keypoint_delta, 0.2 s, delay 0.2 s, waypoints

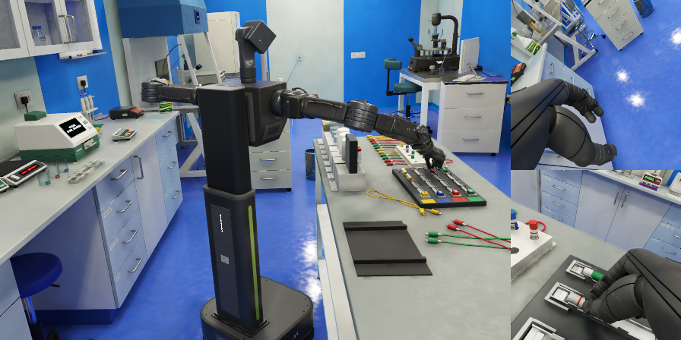R 654 567 1597, 1 91 42, 100 0 -3, 0, tips 12 33 105, 14 43 105, 5 37 62, -9 33 56, -18 33 50. L -285 479 2261, -1 100 0, 10 0 -99, 36, tips 13 -15 105, 20 -64 105, 6 -64 105, -8 -34 55, -18 -33 50. Base. Camera 614, -2 32 95, 100 6 0

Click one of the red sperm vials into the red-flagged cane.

R499514501501501500501501500t501511497i502489496m500500497r500500497l501500498 L498500500503500495502500504t500500500m500499500r500500500l500500500 B500500500
